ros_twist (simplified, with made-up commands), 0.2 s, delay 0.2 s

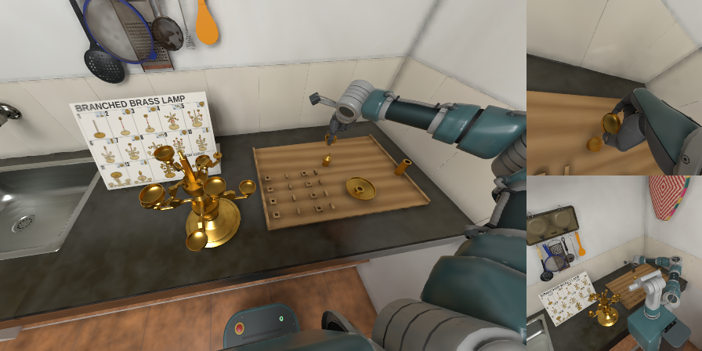R 614 -364 126, 1 2 -100, 84 -54 -1, 23, tips 15 19 125, 15 71 125, 6 44 63, -10 41 56, -22 41 51. Base. Head -10 50. Camera 129 -19 543, 63 -11 -77, -18 -98 0

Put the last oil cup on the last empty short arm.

twist: {linear: {x: -0.090, y: 0.252, z: 0.110}, angular: {x: 0.03, y: -0.01, z: 0.26}}
gripper: {position: 0.008}
thumb: {thumb_x: 0.000, thumb_y: 0.000, thumb_z: 0.000}
index: {index_x: 0.000, index_y: 0.000, index_z: 0.000}
middle: {middle_x: 0.000, middle_y: 0.000, middle_z: 0.000}
ring: {ring_x: 0.000, ring_y: 0.000, ring_z: 0.000}
little: {little_x: 0.000, little_y: 0.000, little_z: 0.000}
cmd_vel: {linear: {x: 0.000, y: 0.000}, angular: {z: 0.00}}
head: {pan: 0.00, tilt: 0.00}
